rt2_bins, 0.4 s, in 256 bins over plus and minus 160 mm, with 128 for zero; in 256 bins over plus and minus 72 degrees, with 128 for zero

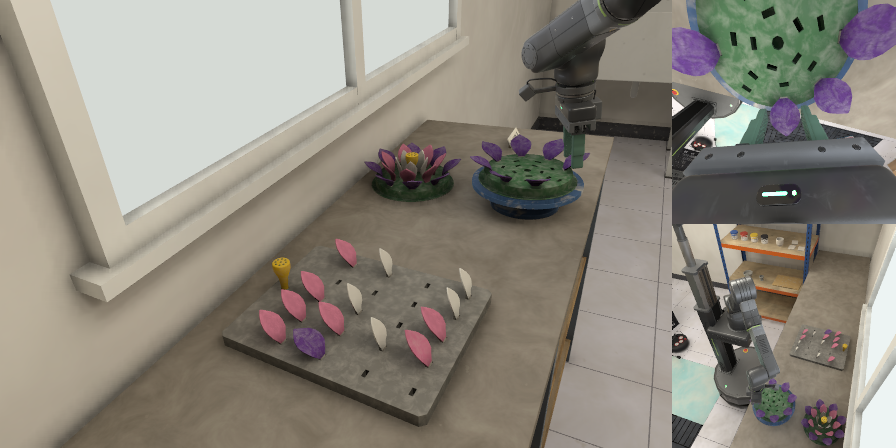R 392 -492 107, -10 -4 -99, 38 -93 0, 48. Base. Camera 302 566 547, 46 -73 -50, -87 -49 -8

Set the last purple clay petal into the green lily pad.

0 128 128 135 128 128 128 144 128 128 128
